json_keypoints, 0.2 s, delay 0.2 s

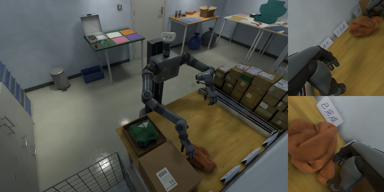R 779 -340 62, 8 -24 -97, 99 13 5, 47, tips 17 15 123, 26 79 125, 6 79 124, -15 78 121. L 571 67 214, 0 0 -100, -98 21 0, 47, tips 17 -15 123, 26 -78 125, 6 -79 124, -15 -79 121. Base. Camera 1048 -860 1103, -63 38 -68, 52 85 0
{"right": {"points": [768.6, -311.1, 178.0, 745.3, -344.6, 60.2, 811.9, -335.7, 63.7], "thumb": [17.2, 14.8, 123.4], "index": [26.4, 78.6, 124.6], "middle": [5.6, 78.7, 124.5], "ring": [-15.4, 78.3, 121.0]}, "left": {"points": [570.5, 66.8, 333.6, 538.1, 74.4, 213.5, 603.8, 60.3, 213.7], "thumb": [17.1, -14.7, 123.5], "index": [26.4, -78.2, 124.9], "middle": [5.6, -78.6, 124.5], "ring": [-15.4, -78.7, 121.3]}, "base": [0.0, 0.0, 0.000]}

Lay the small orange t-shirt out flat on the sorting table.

{"right": {"points": [777.1, -315.5, 155.7, 752.1, -349.7, 38.5, 818.7, -340.7, 41.0], "thumb": [17.2, 15.2, 123.4], "index": [26.0, 78.3, 124.5], "middle": [5.6, 79.0, 124.4], "ring": [-15.7, 78.3, 120.9]}, "left": {"points": [570.6, 66.8, 333.5, 538.3, 74.4, 213.5, 603.9, 60.3, 213.6], "thumb": [17.3, -14.8, 123.5], "index": [26.5, -78.1, 124.9], "middle": [5.6, -78.7, 124.3], "ring": [-15.9, -78.9, 120.5]}}
